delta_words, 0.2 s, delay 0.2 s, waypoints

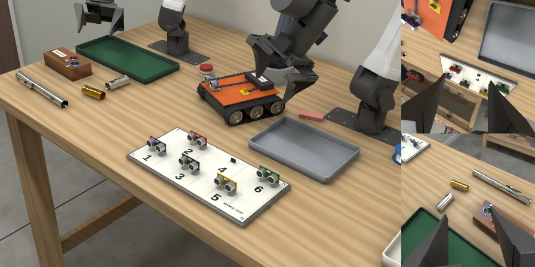R -263 486 1227, -10 65 -76, -99 -14 1, 75. L 154 466 897, -50 86 -2, 63 35 -69, 75. Camera 603, 1 54 84, 100 -2 0

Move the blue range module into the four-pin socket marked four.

L left 46 down 12 away 80 tipnear 2 cw 12 tipright 13
